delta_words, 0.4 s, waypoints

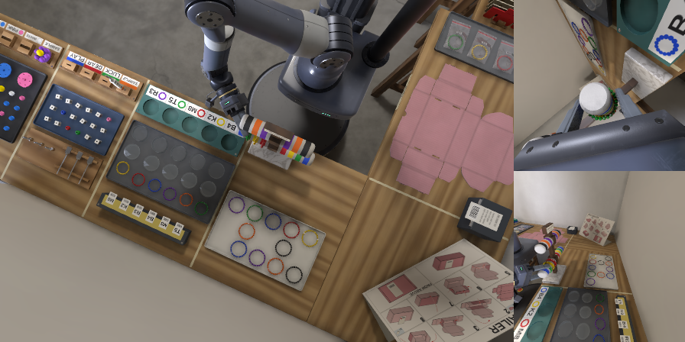R -38 976 203, 45 28 -85, 18 90 39, 60. Base. Camera 1108, -1 100 7, 100 1 0

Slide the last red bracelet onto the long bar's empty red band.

R left 1 tipaway 0 open 18
